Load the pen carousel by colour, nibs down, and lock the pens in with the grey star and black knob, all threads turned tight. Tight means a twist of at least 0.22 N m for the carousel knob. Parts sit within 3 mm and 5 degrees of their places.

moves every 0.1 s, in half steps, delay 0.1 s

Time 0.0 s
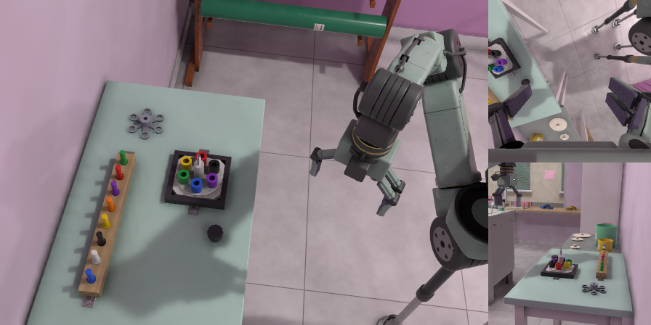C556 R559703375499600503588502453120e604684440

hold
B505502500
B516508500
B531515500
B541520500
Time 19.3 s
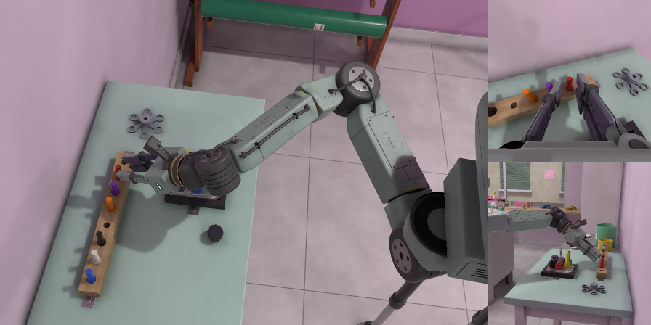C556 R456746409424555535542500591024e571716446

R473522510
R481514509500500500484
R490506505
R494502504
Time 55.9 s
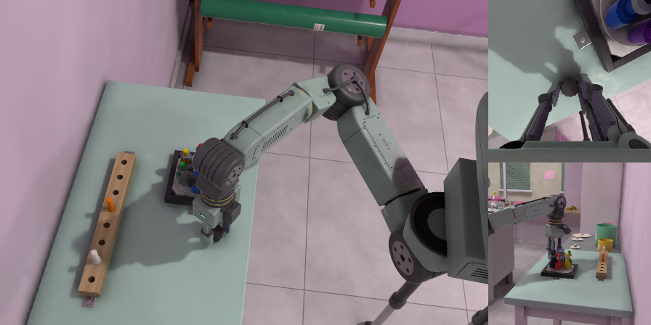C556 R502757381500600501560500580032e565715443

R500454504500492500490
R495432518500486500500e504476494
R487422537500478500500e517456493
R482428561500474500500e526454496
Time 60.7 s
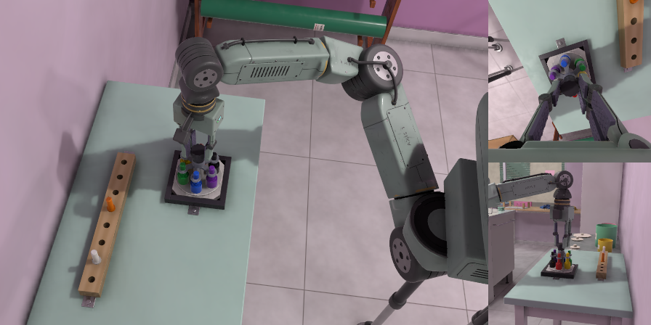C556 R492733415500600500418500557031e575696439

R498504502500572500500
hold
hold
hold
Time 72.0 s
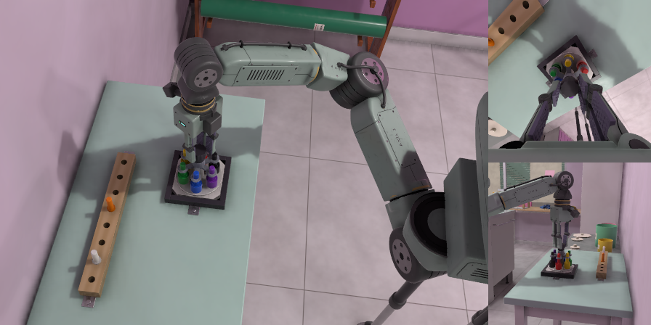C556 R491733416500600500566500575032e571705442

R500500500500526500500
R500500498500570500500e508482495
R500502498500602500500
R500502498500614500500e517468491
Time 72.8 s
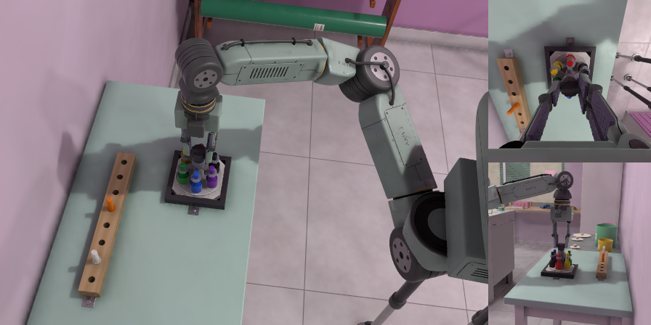C556 R492733416500600501598500481031e575697440

R498502500500614502500e500506502
R498502500498614502500
R498502500498616502500e498504502
R498502498500614502500
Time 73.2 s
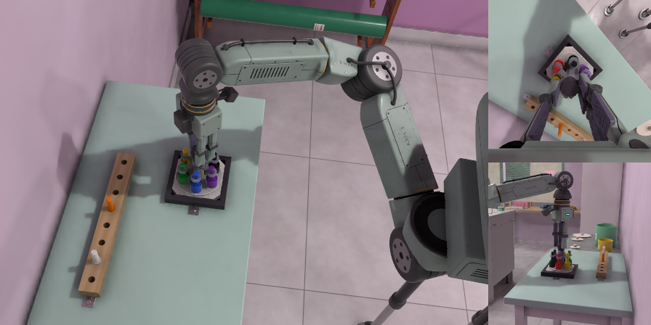C556 R492733416500600500542500409031e575696439

R496502498500616502500e496504502
R496502500500616502500e496510504
R496502500500614502500e496510504
R498502500500614502500
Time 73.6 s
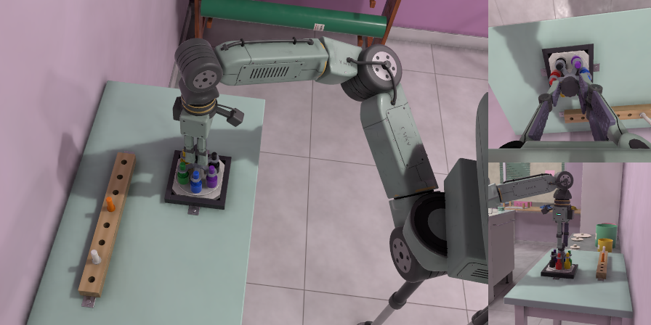C556 R492733416501600501460501408031e575697440

R498502500500614502500e502500502
R498502500500616502500e500506504
R498502500500614502500e498506502
R498502500500616502500e500502500
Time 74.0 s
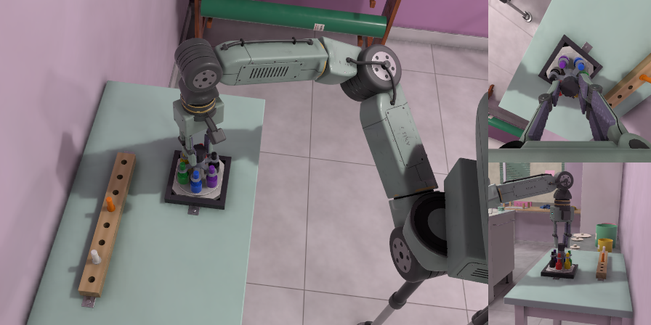C556 R492734415500600500410500457031e575697440

R498502500500614502500e500500500
R498502500500616500500
R498502500500616500500
R498502500502614502500e506490496
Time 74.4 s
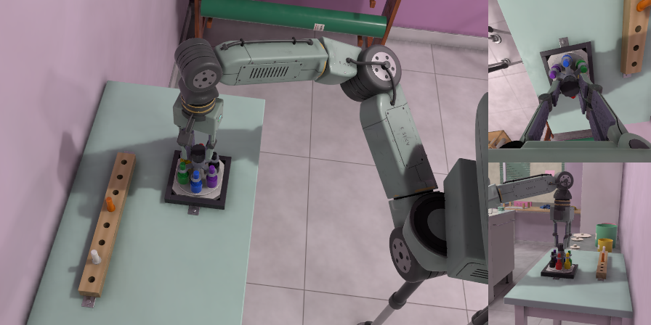C556 R492734415500600500413500548031e576695439

R500502500502590500500
R500502502500548500500
hold
R500502500
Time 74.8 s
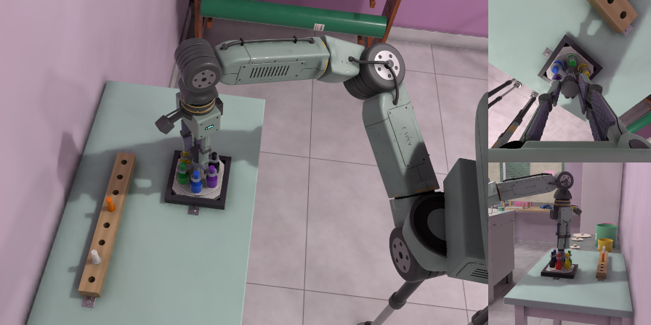C556 R491734415500600500448500585031e576694438

hold
R500502500502500500510
R500502500502500500507
hold
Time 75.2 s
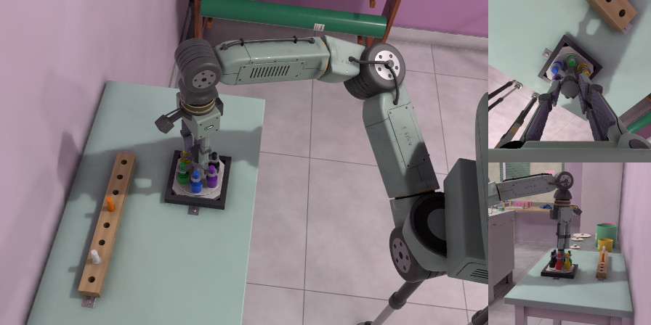C556 R491734415500600501448500585034e576694438

hold
R500500500500476500500
R500500500500436500500
R500500500500406500500
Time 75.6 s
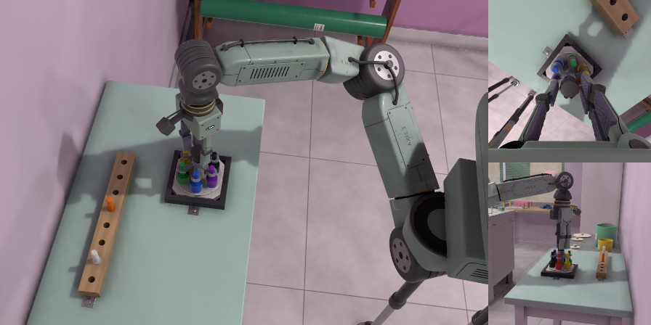C556 R491734415500600501437499578039e576695439

R500500500500396500500e487528511
R500500500500392500500
R500498500500392498500
R500500500500394498500e485528507
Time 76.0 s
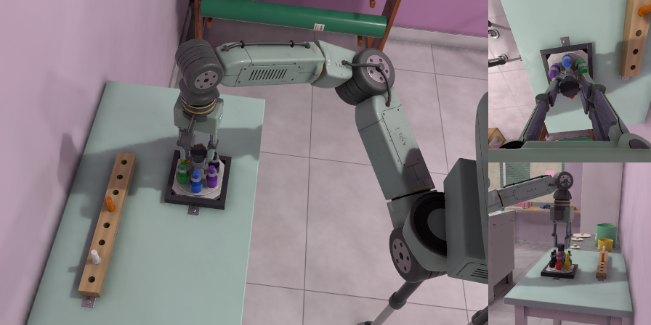C556 R492734415499600500401499515039e573702441

R498500500500392500500
R500500500500394500500e500500500
R500500500500396500500e500494498
R502498500502394500500e500498500
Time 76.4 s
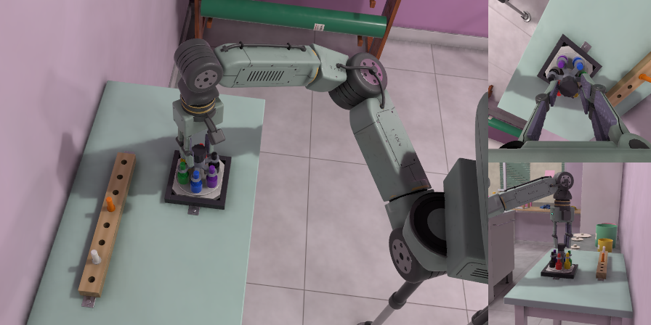C556 R491734415500600500419500441039e571706443

R500500500500392500500e500498500
R500502502500392498500
R500500502500394498500e500498498
R498500500500394500500e502496498
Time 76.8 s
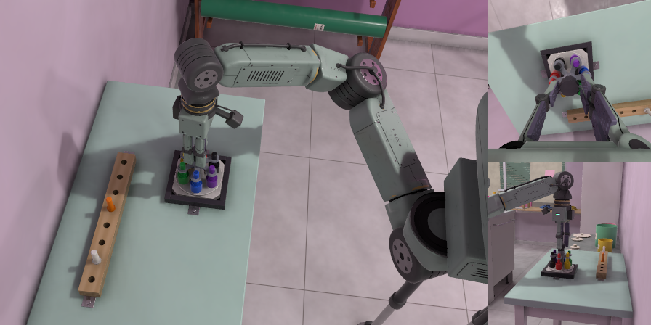C556 R492734415500600500484500401039e571706443

R500498500500394500500e500502500
R500500500500392500500e502498500
R500502500500394500500e500500500
R500500500500396500500e504492498
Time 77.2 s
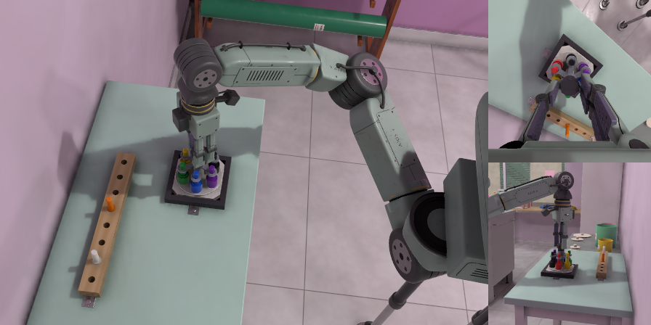C556 R491734416500600500565500424039e571706442

R500500500500396500500e502496500
R500498500500394500500e496506502
R500500498500392500500e500500500
R500500500500394500500e500500500
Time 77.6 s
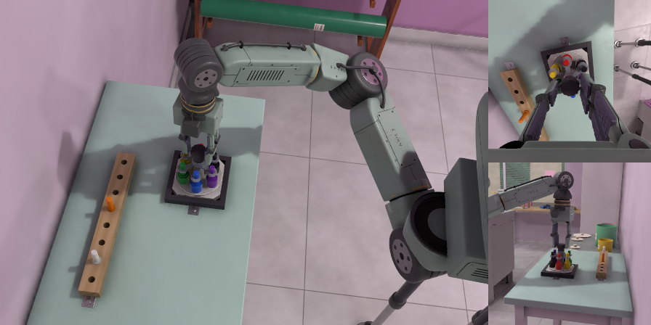C556 R491734415500600500598500482039e571706442

R500498500502394500500e500500500
R500500500500394500500e502500500
R500500500500394500500e498506502
R500500500500420500500
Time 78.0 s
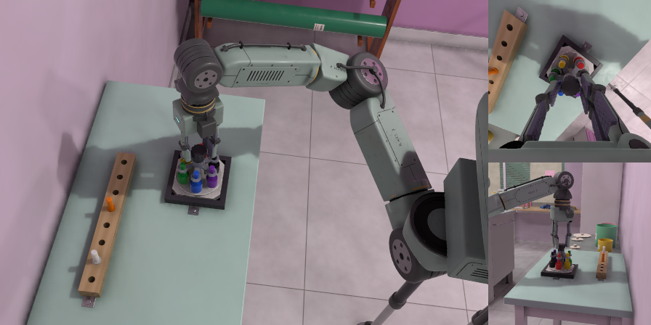C556 R491734415500600500583500556039e571705442

R500500500500460500500
hold
hold
R500500500500500500485
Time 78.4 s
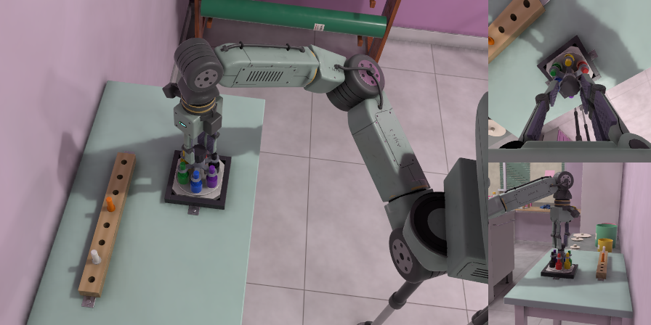C556 R492734415500600500565500576039e570708443

hold
hold
hold
hold
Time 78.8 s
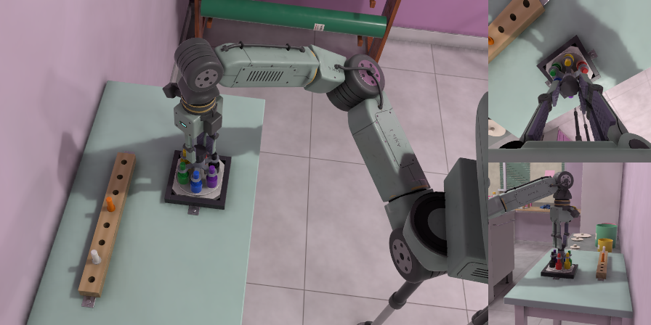C556 R492734416500600500565500576032e570708443

hold
hold
hold
R498500500500526500500e504490496
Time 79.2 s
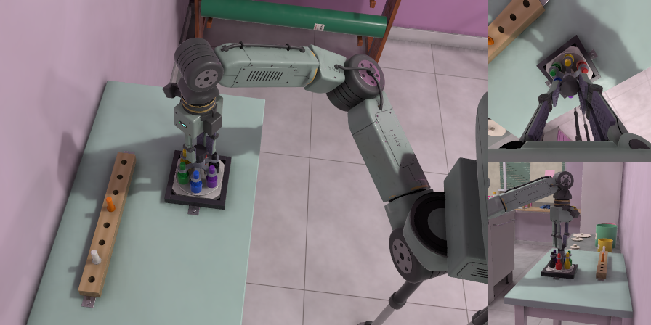C556 R492734416500600500565500576032e570708443

R498500500500570500500
R498502500500602500500e515472493
R500502500500612502500
R500502498500616502500e519466491
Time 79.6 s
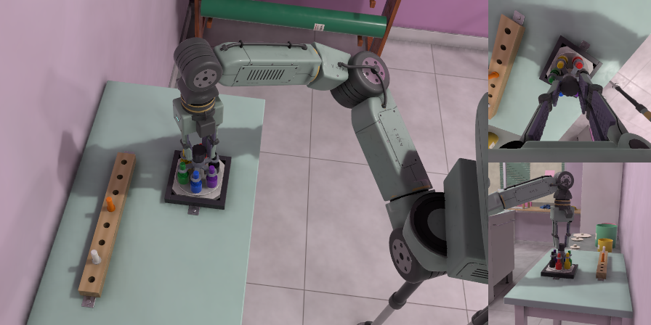C556 R492734416500600500594500534032e572704442

R498502498500616500500
R498502500500616500500e515466489
R498502500500616502500e506486496
R498502500500616502500
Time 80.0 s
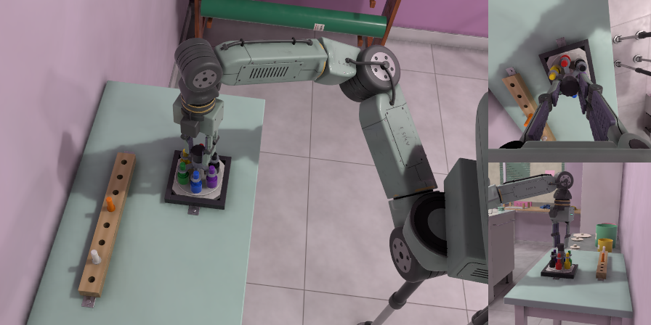C556 R492734416500600500583500444032e575697440

R498502500500616500500e496504500
R498502500500616502500
R498502500500614502500e498504502
R498502500500616502500
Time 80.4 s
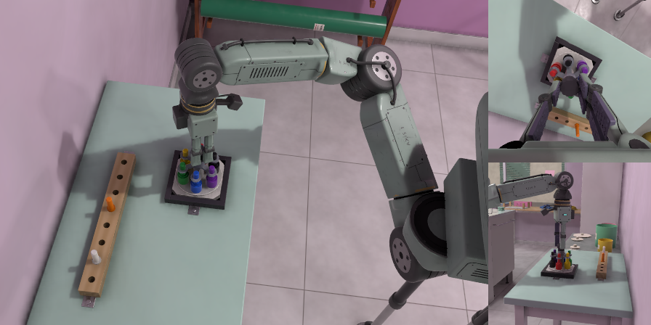C556 R492734416500600500523500403032e575697440

R498502500500614500500e498506502
R498502500502616502500
R498502500502614502500e500504502
R498502500500618502500
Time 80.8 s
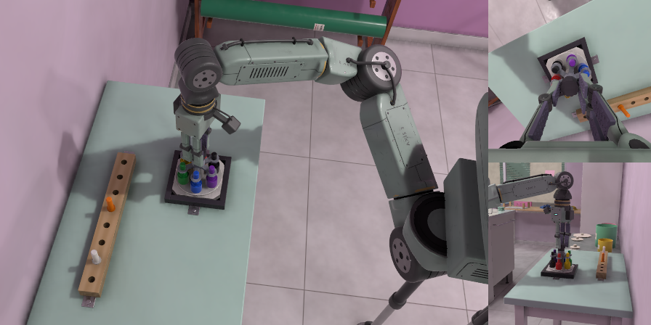C556 R492734415500600500443500418032e575697440

R498502500500614500500e498504502
R498502500500612500500
R500502500500616502500e500506504
R500502500500618502500
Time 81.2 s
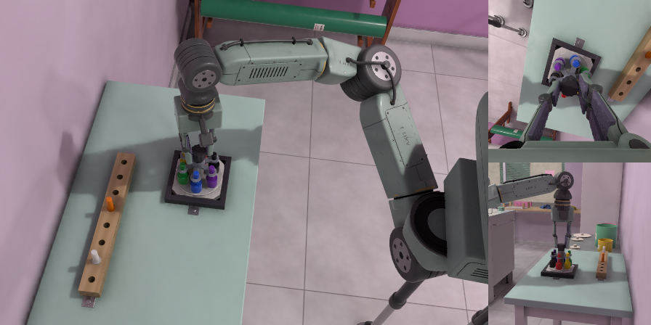C556 R491734416500600500401500486032e575697440

R498502500500614500500e500500500
R498502500500616500500
R498502500500616500500
R500502500500592502500
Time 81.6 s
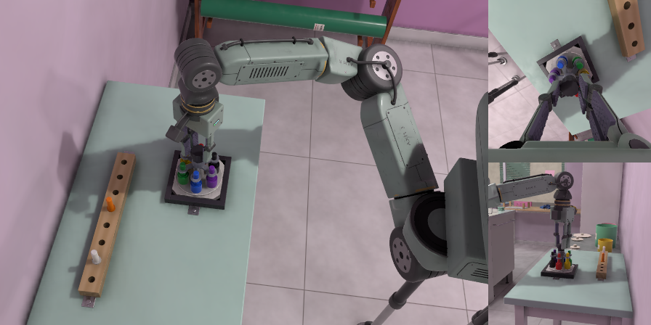C556 R491734416500600500424500564032e575696439

R500502500500546502500
hold
hold
R498502500500500500510
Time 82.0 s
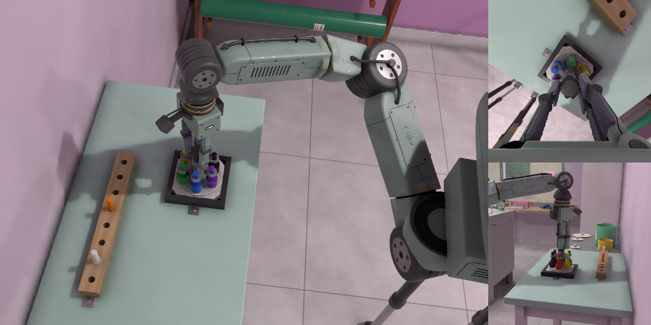C556 R492734416500600500447500585032e577693438

R498502500500500500507
hold
hold
R502498500502490500500
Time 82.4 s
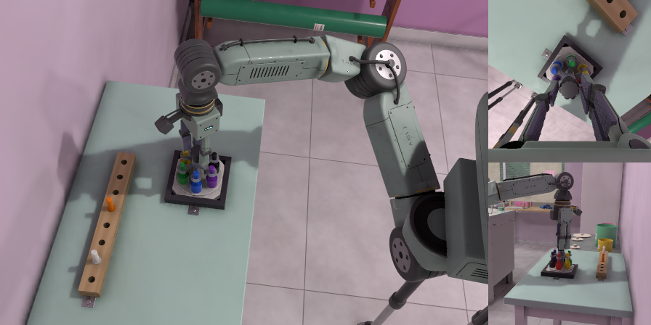C556 R491734415500600500447500585039e576693438

R502500500502452500500
R500500500500412500500
R500500500498392500500e485534513
R500500500500386500500
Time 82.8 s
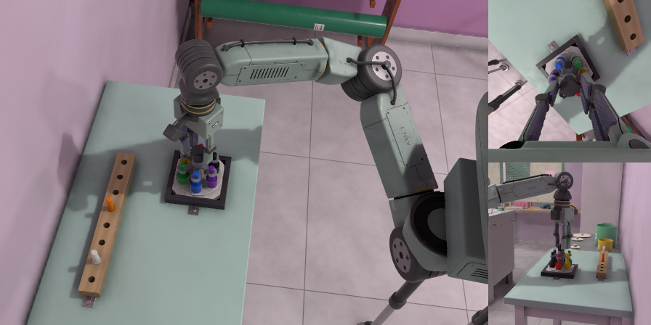C556 R491734415500600500411500546039e575699440

R500500500502384500500e485530509
R500500500500384498500
R500500500500384498500e483530507
R500500500500388500500e494510504
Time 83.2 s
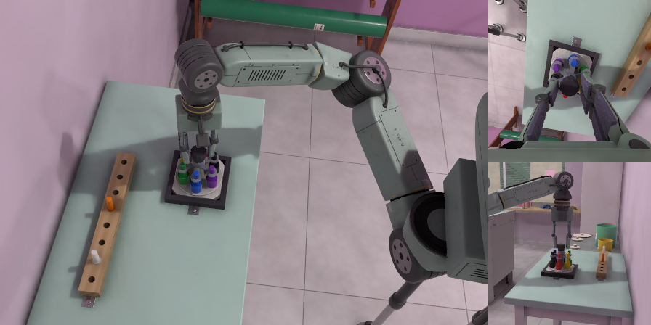C556 R491734416500600500406500465039e571706442

R500500500500386500500e500498500
R500500500500384500500
R500502500502388500500e498500500
R500502500502386500500e500494498
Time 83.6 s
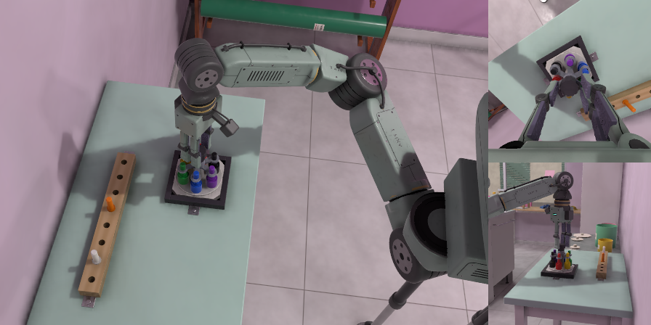C556 R491734415500600500454500411039e571707443

R500498500500388500500e502492498
R500500500500386498500e498498498
R500500502500386498500e498502500
R500500500500386500500e500500500
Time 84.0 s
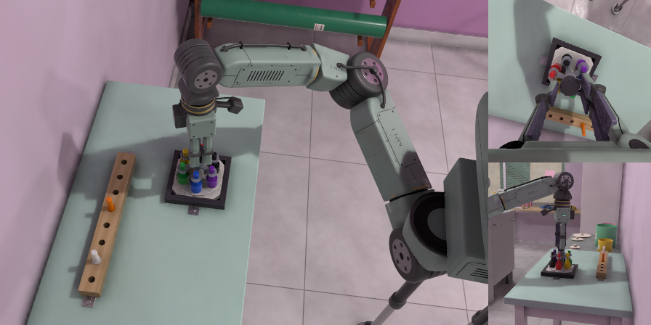C556 R492734415500600500544500410039e571706442

R500498500500386500500e500506502
R500500500500386500500e502494498
R498500500500384500500e502500500
R500500500500388500500e498506502
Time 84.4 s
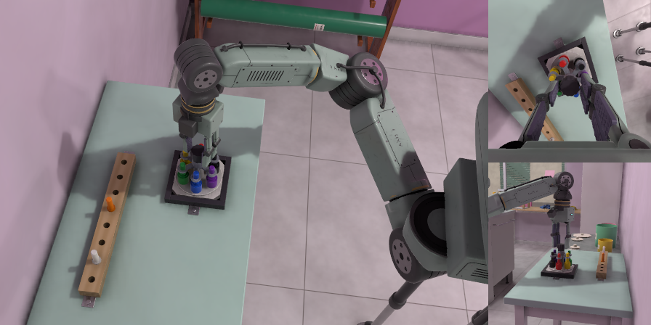C556 R491734416500600500596500472039e571706442

R500500500500386500500e500500500
R500500500500388500500e498502500
R500498500500384500500e502494498
R500500500500386500500e500500500
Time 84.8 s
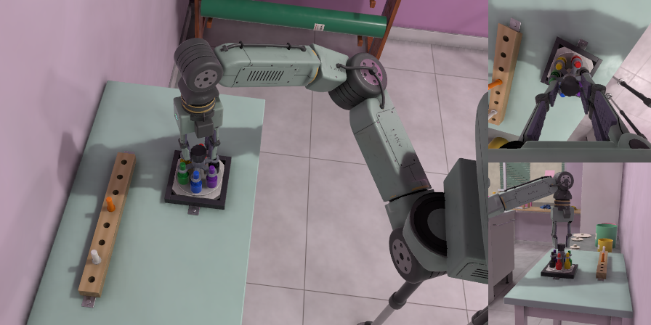C556 R491734415500600500585500552039e571706442

R500500500502386500500e502496500
R500500500500392500500e502498500
R500500500500432500500
R500500500500476500500
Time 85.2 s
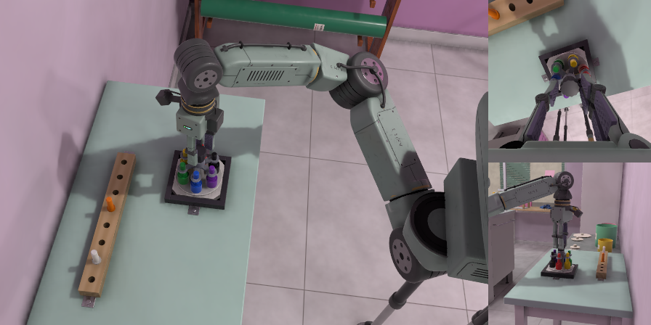C556 R491734416500600500532500595039e571706442

hold
R500500500500500500485
hold
hold
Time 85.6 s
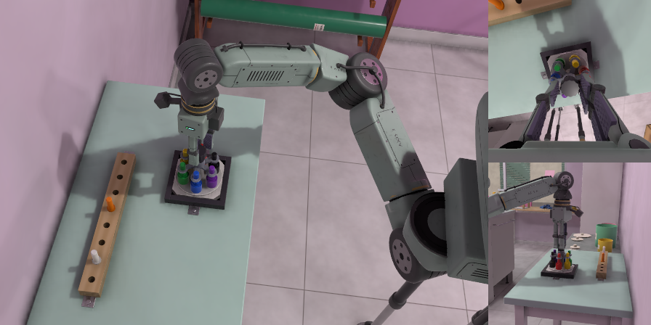C556 R491734415500600500530500595035e571706442

hold
hold
hold
hold
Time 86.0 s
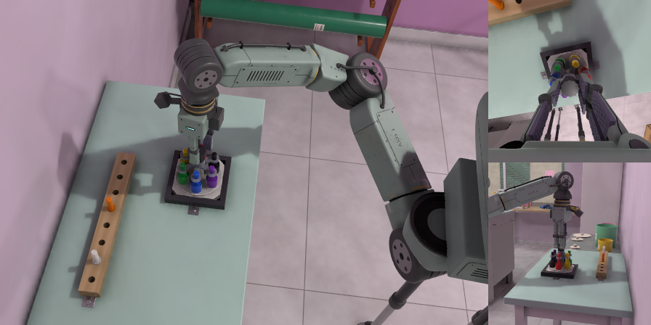C556 R491734415500600500530500595032e571706442

R500500500500500500490
R500500500500508500500
R500500500500546500500e508484497
R500502500500588500500
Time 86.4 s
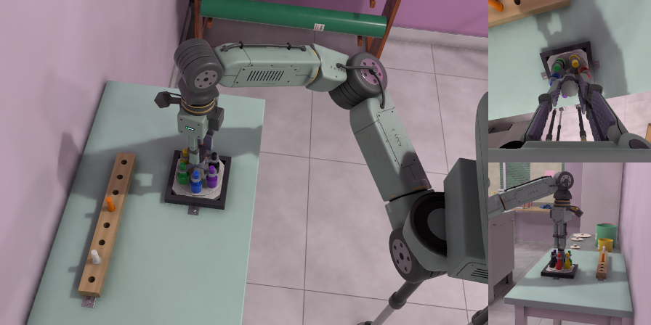C556 R491734415500600500542500591031e571705442

R500502500500608500500e517468491
R500502500500612500500
R500502500500612500500e517466487
R500502498500612500500e511480493
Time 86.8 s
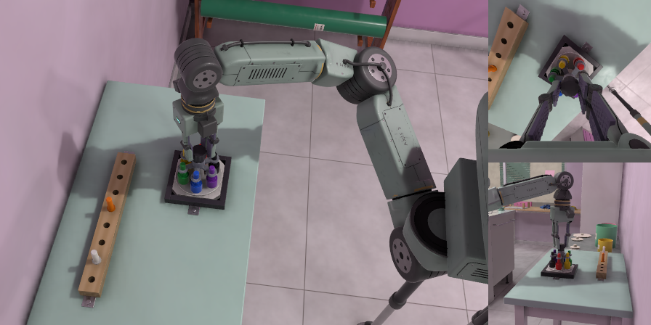C556 R491734416500600500591500542031e574700441

R500502498500612502500
R500502498500614502500e500502502
R500502498500612500500
R498502500500610500500e498506502
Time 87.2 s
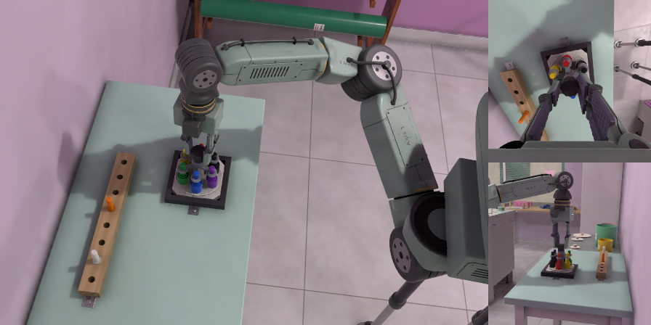C556 R492734416500600500592500462031e575697440

R498502498500612502500
R498502500500612502500e500506504
R498502500500612502500
R498502500500614502500e498506504
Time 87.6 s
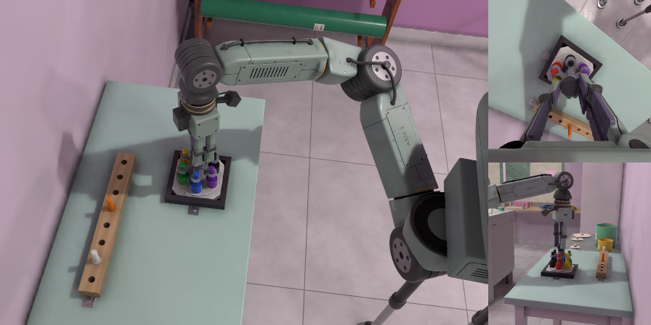C556 R492734416500600500526500403031e575697440

R498502500502614502500
R498502500502610500500e502496498
R498502500502614502500e500502500
R498502500502614500500
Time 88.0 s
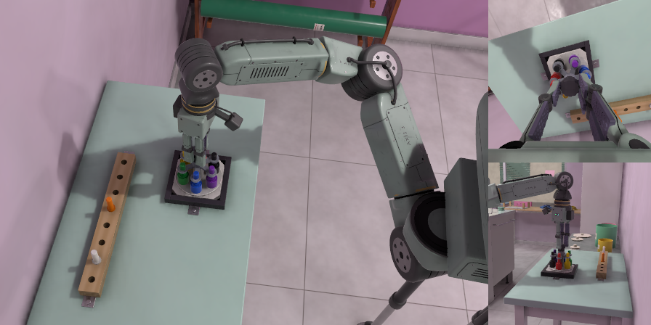C556 R492734415500600500448500415031e575697440

R498502500500614500500e498502500
R498502502502612500500
R498502502502614500500e498504502
R498502502502612500500
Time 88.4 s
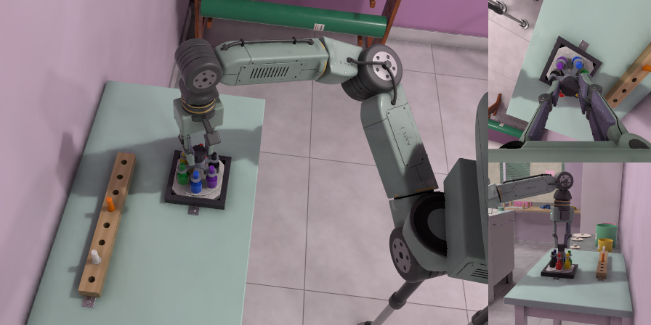C556 R492734415500600500404500470031e575696439

R498502500500592500500e498508504
R500502502500570502500
R500502502500560502500
R498502502500556500500
